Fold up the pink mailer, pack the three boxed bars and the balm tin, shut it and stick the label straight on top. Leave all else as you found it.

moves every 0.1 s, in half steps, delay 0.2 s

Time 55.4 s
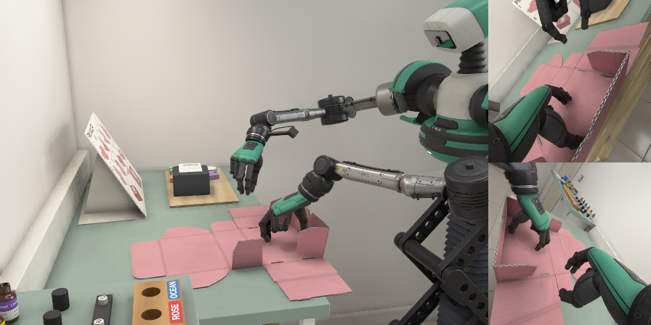C515 R501605570488598483464479409040t515520624i524574625m506574625r491540566l478539559e577563656 L525626532499600498596501473076t515499625i523407626m507408625r490460565l479461559e607571464

R446544505479482523500
R456540504476488522500
R467536502470500518500
R475532501466508513500
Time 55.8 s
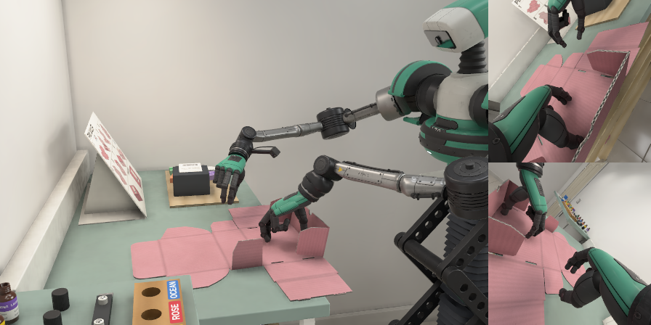C515 R488614572476591465483461410040t515520624i524574625m506574625r491540566l478539559e576573647 L525626532499600498596501473076t514499625i523407626m507408625r490460565l479461559e607571464

R481530501466512511500
R487524500471510509500
R494514500485506506500
hold
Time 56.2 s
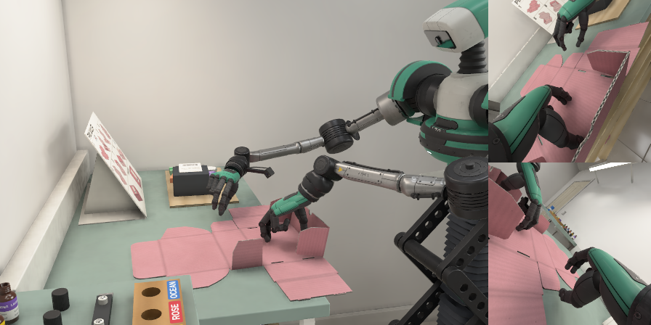C515 R483620571466577446486439422040t515520624i524574625m506574625r491540566l478539559e578582639 L525626532499600498596501473076t514499625i523407626m507408625r490460565l479461559e607571464

R497500499500500500500
hold
R499500498
hold
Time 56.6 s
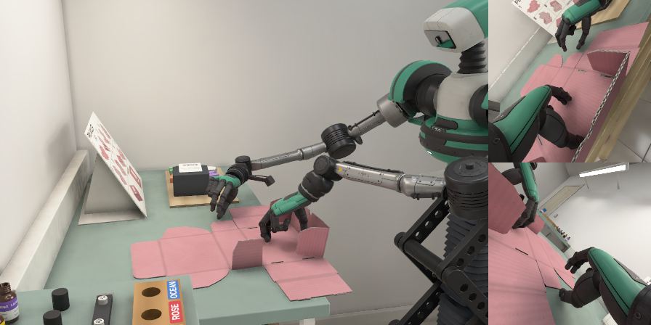C515 R482621571463573442485434427040t515520624i524574625m506574625r491540566l478539559e579585637 L525626532499600498596501473076t514499625i523407626m507408625r490460565l479461559e607571464

hold
L503518497499500503500
L506518498497500510500
L506516498496500517500
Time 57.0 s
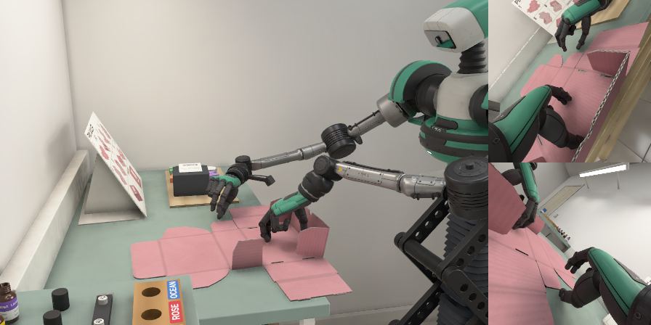C515 R482621571463573442485434427040t515520624i524574625m506574625r491540566l478539559e579585637 L525626532498600498596501473076t514499625i523407626m507408625r490460565l479461559e607571464

L507516497495500521500
L506516498494500524500
L506516498494500524500
L504516499496500518500
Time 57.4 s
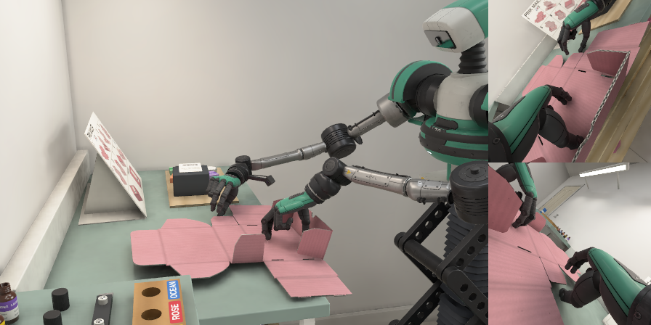C515 R482621571463573442485434427040t515520624i524574625m506574625r491540566l478539559e579585637 L526625532486599495596513473076t515499625i523407626m507408625r490460565l479461559e610572463

L501516497497500510500
hold
hold
R504502471
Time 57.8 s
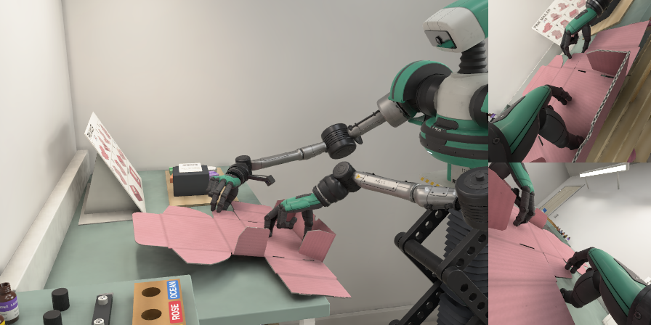C515 R482621571463573442485434427040t515520624i524574625m506574625r491540566l478539559e579585637 L526625532475597492594522473076t514499625i523406626m507409625r490460565l479461559e612575462

R512502446e502506495
R508504454
R501502485
hold
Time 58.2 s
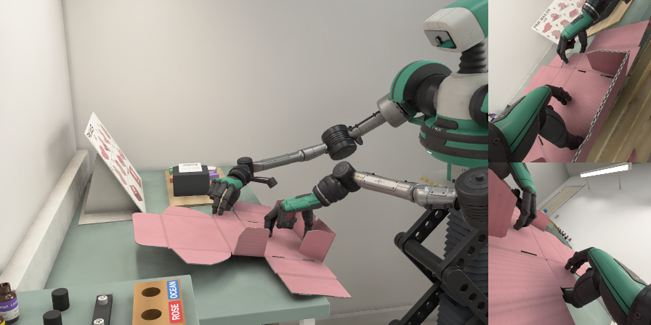C515 R484621564463573442485434427040t514519624i524574625m506574625r491540566l478539559e579586637 L526625532475597492594522473076t514499625i523406626m506409625r490460565l479461559e612575462

Rt501502500
hold
L496518495503500490500
Rt502502500 L493520494504500482500
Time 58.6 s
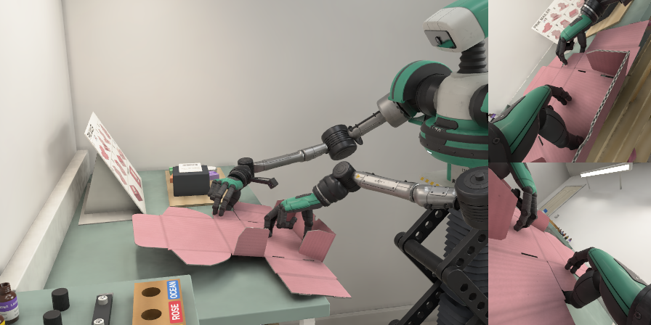C515 R484621564463573442485434427041t514518624i524574625m506574625r491540566l478539559e579586636 L526625532475597492594522473077t514499625i523406626m506409625r490460565l479461559e612575462

L493520494504500477500
L495522493506500476500
L496522495506500476500
L496522495504500477500
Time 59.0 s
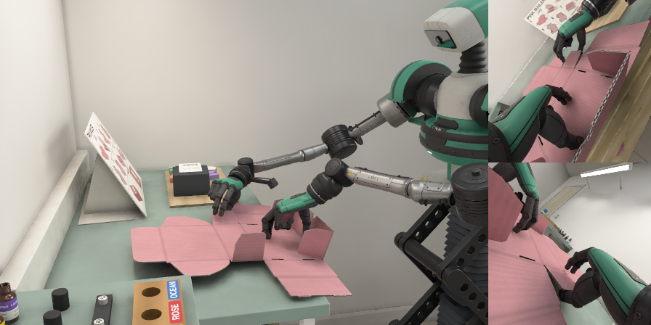C515 R484621564463573442485434427040t515519624i524574625m506574625r491540566l478539559e579586636 L526625532487599495596512473077t514499625i523406626m506409625r490460565l479461559e610573463

Rt501502500 L499520496503500484500
hold
Rt500502500 L503520497
Rt500501500
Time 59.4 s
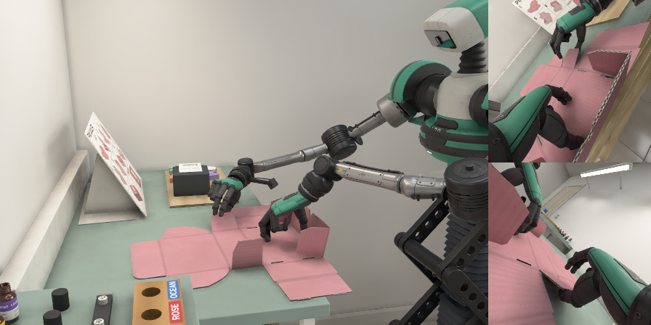C515 R484621563463573442485434427039t516520624i524574625m506574625r491540566l478539559e579586636 L525626532499600499596501474077t514499625i523406626m507409625r490460565l479461559e607571465

R499500498502500499500t500501500
R501494491510498498500t499501500
R503488484520496497500t499501501
R506484481524494495500
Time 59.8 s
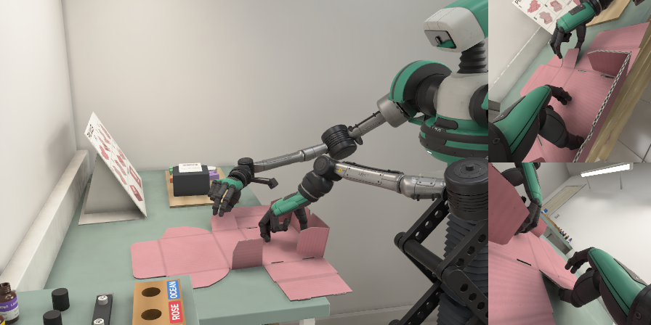C515 R484621563464573443485435426039t516520624i524574625m506574625r491540566l478539559e579586636 L525626532498600499596501474077t514499625i523406626m507409625r490460565l479461559e607571465

R506484481524494495500
R507478472524490495500t501501500
R506474466525486497500
R510474458525484497500
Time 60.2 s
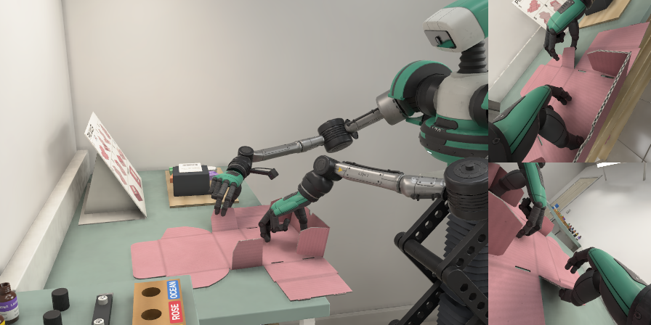C515 R485618560468583454487448415039t514520625i524574625m506574625r491540566l478539559e576580639 L525626532499600498596501474077t514499625i523406626m507409625r490460565l479461559e607571465

R511480455525484497500
R511488451521490499500t501502499
R510496452515494499500e484476474
R510504452508498499500
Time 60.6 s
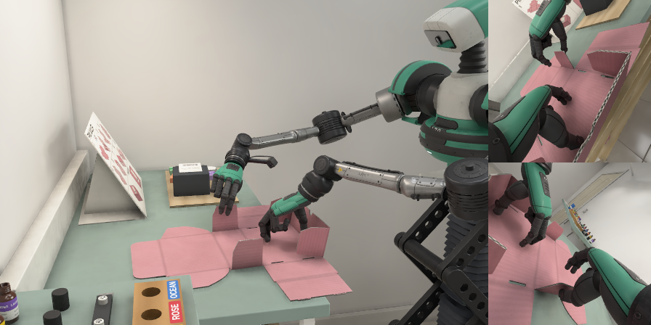C515 R488613552474590466496464407041t515518625i524574625m506574625r491540566l478539559e570573634 L525626532498600499596501474077t514499625i523406626m507409625r490460565l479461559e607571465

R508512454506500500500t501503499
R510522458506500500500
R506528466506500500500
R505530473506500500500
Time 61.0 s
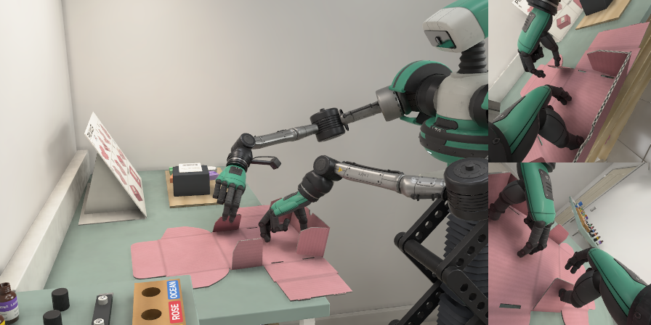C515 R490615543474593472498471404040t515519624i524574625m506574625r491540566l478539559e568570629 L525626532499600498596501474077t514499625i523406626m507409625r490460565l479461559e607571465

R502528478504500500500
R500518489
hold
hold
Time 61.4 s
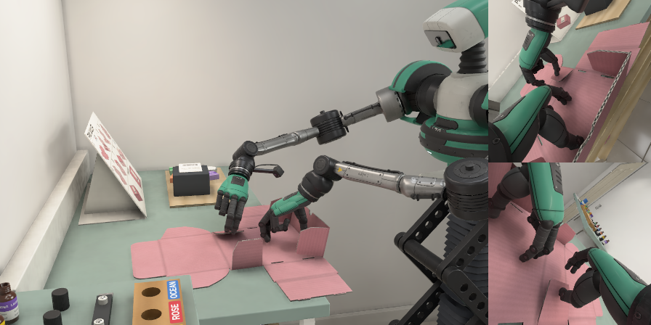C515 R492620537474594476498475403039t515521624i524574625m506574625r491540566l478539559e567570623 L525626532499600499596501474077t514499625i523406626m507409625r490460565l479461559e607571465

Rt500500501
hold
Rt500499501
R497504499
Rt500498500
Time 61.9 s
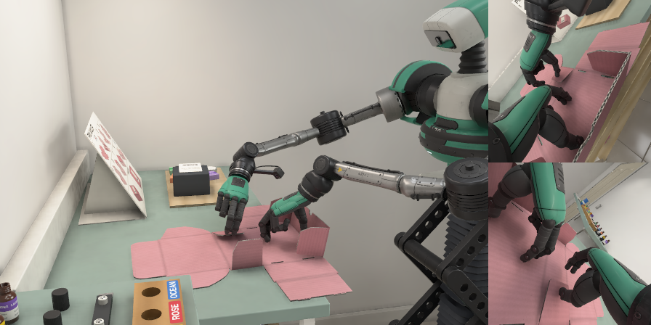C515 R492620537474594476498475403038t515521624i524574625m506574625r491540566l478539559e567571623 L525626532499600498597501474077t514499625i523406626m507408625r490460565l479461559e607571465

hold
Rt500498500
hold
R496490512497500499500
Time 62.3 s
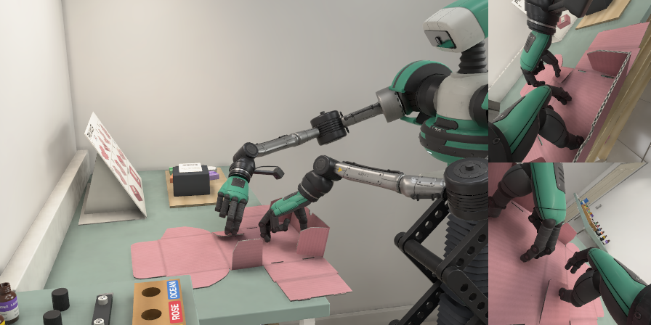C515 R492621537474594476498475403039t515520625i524574625m506574625r491540566l478539559e567571623 L525626532499600499596501474077t514499625i523406626m507408625r490460565l479461559e607571465

R491468533494500500500
R486464544498496501500t500502500 L503520497
R488480537512488504500t501510498i499496500m500496499r499501498l501501499
R491498527523484504500t501516496i499493499m500493498r500500497l501500497
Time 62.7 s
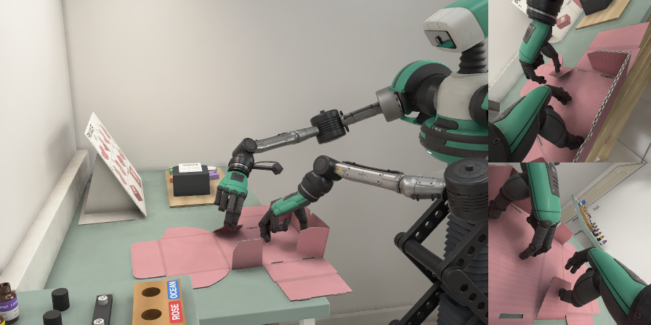C515 R490616543474593474499473404040t515519625i524574625m506574625r491540566l478539559e567570627 L525626532499600498597501474077t514499625i523406626m507408625r490460565l479461559e607571465

R491504522526484505500t501522494i499490498m500490497r500500497l501500497
R489506523526484507500t501514497m500493499r500500497l501500497
R491504522526482507500t501511497i499493499m500494499r500500497l501500497
R492504524528482507500t500503500i500496500r500500497
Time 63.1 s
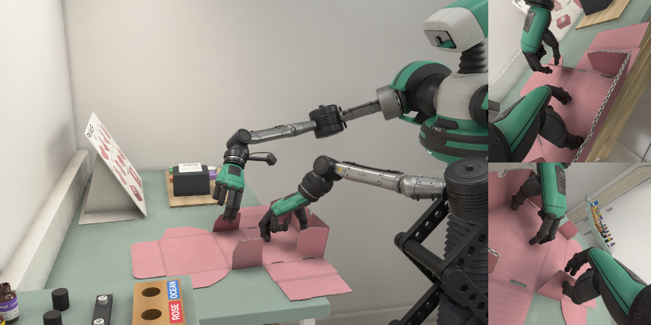C515 R489616548472595485509487401013t516538620i523566624m506566623r490540563l479539557e566566626 L525626532499600499596501474077t514499625i523406626m507408625r490460565l479461559e607571465

R492506524527482505500t500506499i500495500m500495499r500500497l500500498
R494504519520486503500t500505499i500496499m500495499r500500497l500500498
R495502510510494503500t500503500i500497500m500496500
Rt500498501i500499500m500498501r500501498l500501498
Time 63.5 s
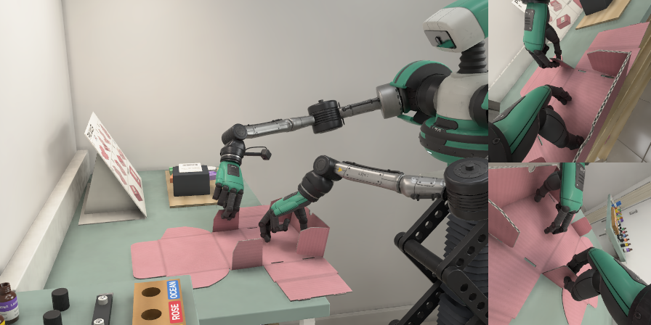C515 R488616554469595499523507403001t516544619i523560623m506560622r491540560l479539554e564562621 L525626532499600499596501474077t514499625i523406626m507408625r490460565l479461559e607571465

Rt500496502i500500501m500500501
Rt500503500i500498500m500498500
Rt501511495i499494498m500495498r499502499l500501500
Rt501512495i499493498m500493498
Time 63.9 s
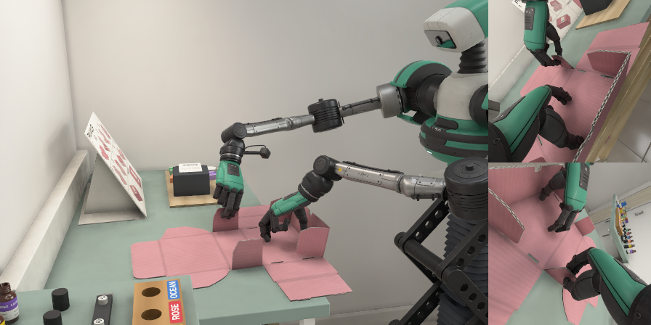C515 R487616555468595501524509403002t516542621i523559624m506559623r491540557l479540552e564561621 L525626532499600498596501474077t514499625i523406626m507408625r490460565l479461559e607571465

Rt501511496i499493498m499493498l500501500
Rr500501499l500501499
Rt501512495i499493498m499493497r500501499
R497502499t501513495i499493498m500492497
Ri499492498 L503522497
L503528497
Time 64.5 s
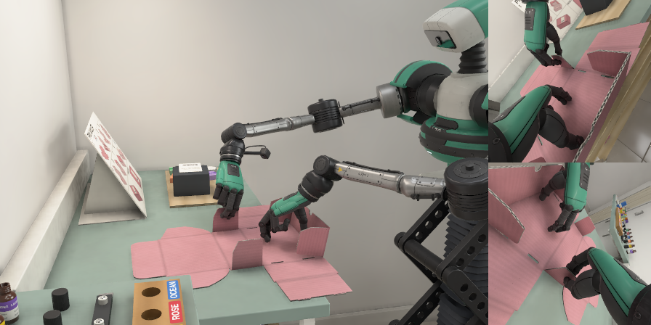C515 R487616555468595501524509403000t516544621i523557624m506557624r490543556l478542551e564561621 L525626532499600499596501474076t514499625i523406626m507408625r490460565l479461559e607571465

L503530497
Rt502515494i499492497m500491496 L503532497
L503534497
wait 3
R507496502502500506500e501494532 L504536494
R521490505503498514500
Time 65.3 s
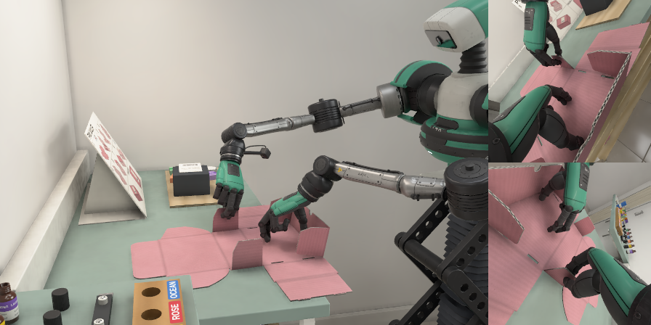C515 R487616555468595501524509403000t516543622i523556625m507557624r490543556l478542551e564561620 L525626532499600499597501474077t514500624i523407626m506409625r490460565l479461559e607571465

R529488508504498516500
R531488508504498516500 L505536496
R532490505502498516500t502517493i499491497
R534494506501498515500
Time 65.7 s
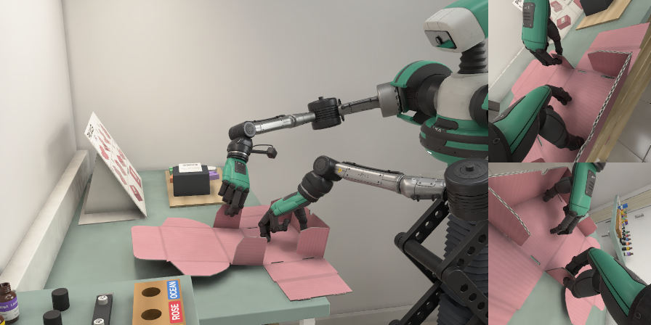C515 R491614556459591503523513404000t516543622i523557625m507556624r490543556l478542551e565560633 L525626532498600499596502473077t513501624i524408626m507410625r490460565l479461559e608572465

R533500507502498512500
R527502505502498510500
R520504503503498507500t503519492m499493498
R513504501501498504500
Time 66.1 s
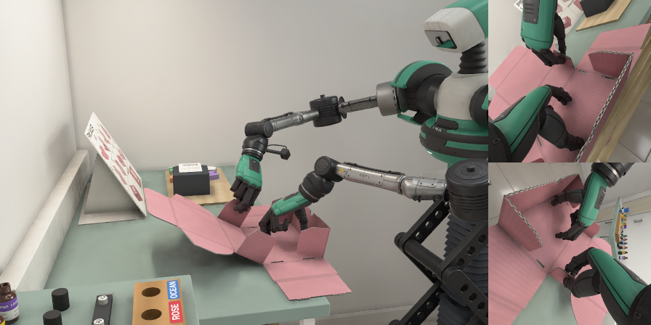C515 R497612557450586503523517404000t516542623i524556625m507555623r490543556l478542551e568560640 L525626532497600499596503473077t513501624i524408626m507410625r490460565l479461559e608572465

R509502501
hold
hold
hold
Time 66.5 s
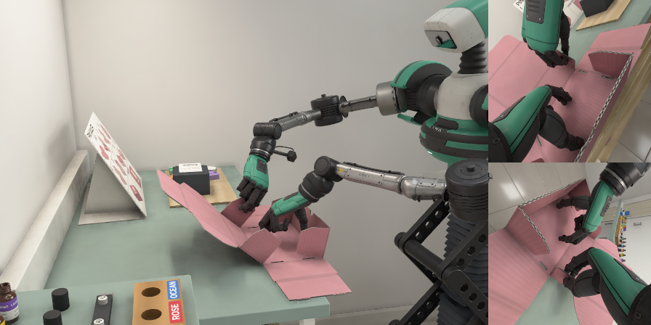C515 R500612558446584503523518405000t516542623i524556625m506554624r490543556l478542551e569560644 L525626532497600499596502473077t513501624i524408626m507410625r490460565l479461559e608572465

R511506502500502500500
R524512506501502504500t504519490m499494497
R531516508503500507500
R531520508504498511500
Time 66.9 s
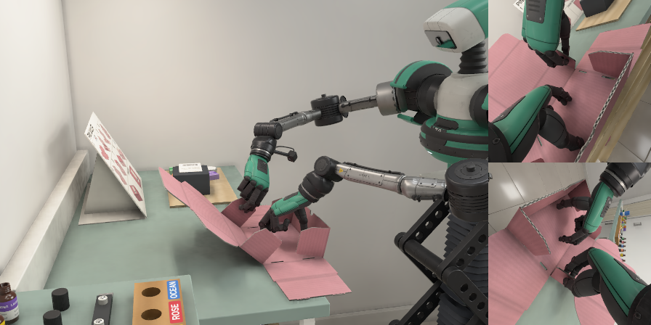C515 R501613558445583503522519404000t515542623i524556625m506554624r490543556l478542551e570561646 L525626532497600499596502473077t513501624i524408626m507410625r490460565l479461559e608572465

R531524508504498511500t504520491m500495499e514498527
R528526507502498512500
R522526507502496512500
R519526506504496509500i497490496m500496498
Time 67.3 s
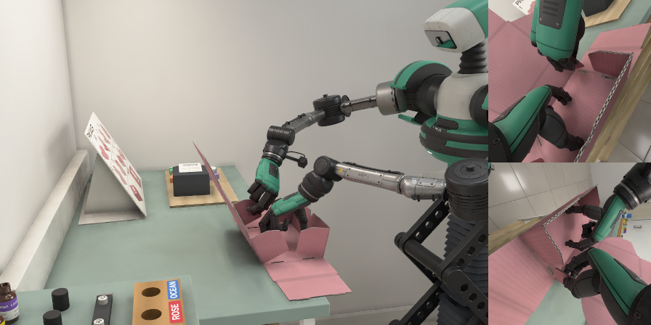C515 R506615559438579504522522405000t516542623i524557625m505554623r490543556l478542551e572561650 L525626532498600499596502473077t513501624i524408626m507410625r490460565l479461559e607572465

R514522503502498506500
R509518501501500504500
R504512500
hold
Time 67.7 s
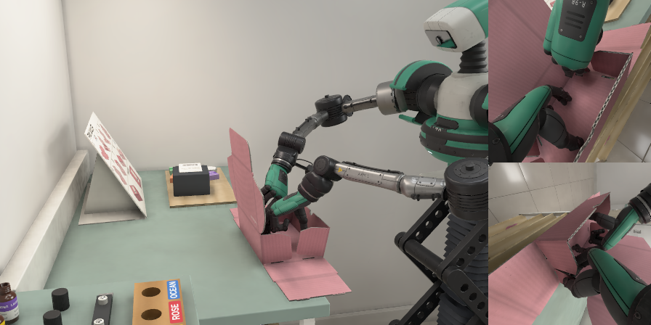C515 R510619560432573503522525406000t516542623i523557625m506554623r490543556l478542551e575562653 L525626532499600499596501473077t513501624i524408626m507410625r490460565l479461559e607571465

hold
L497492493
L492450490499502498500
L492408490501506504500t501501500i500499500m499498500r500500501l500500501
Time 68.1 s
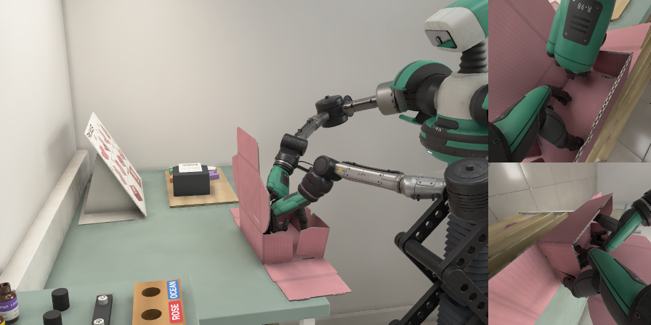C515 R510619560431572504521525406000t516543623i522557625m506554623r490543556l478542551e575562654 L525626532499600499596501473077t513501624i524408626m507410625r490460565l479461559e607571465

L507394491503512507500
R501504504502500499500 L525408480505518509500m500499500r500500501e527462453
L538430464509524512500t500502500i500499500m500499500
L545462438509526514500
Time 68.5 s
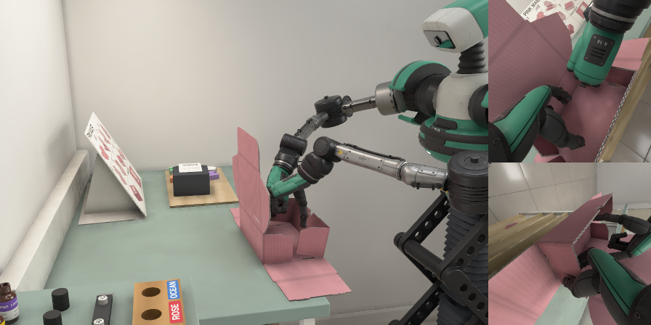C515 R510620560431572504521525406000t516543623i522557625m506554623r490543556l478542551e575562654 L525608530496600500595504468079t515500625i524406626m506406625r490460566l478461559e609564459

R500506500m500496500 L549488415509528514500m500499500
L546502401511526511500
L545504398511524511500t500501500i500499500m500499500
L543504398509522512500m500499500
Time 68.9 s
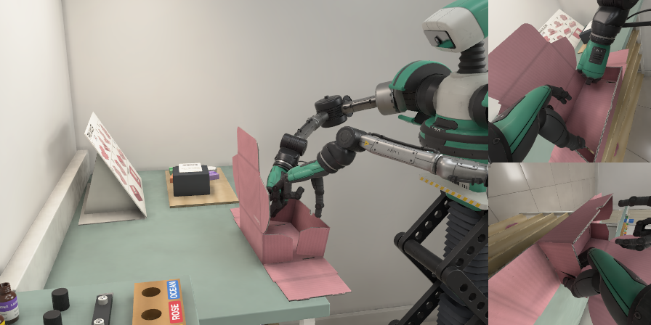C515 R510620560431572504522525406000t516543623i522557625m506554624r490543556l478542551e575562654 L535601516486599508586515451082t515502625i524405626m506405625r490460566l478461560e628561444

L542506401509522512500t500501500i500499500m500498500
L542510401513522512500i500499500
L544516400516520515500t500501500i500498500m500498500
L544530402519516516500i500499500
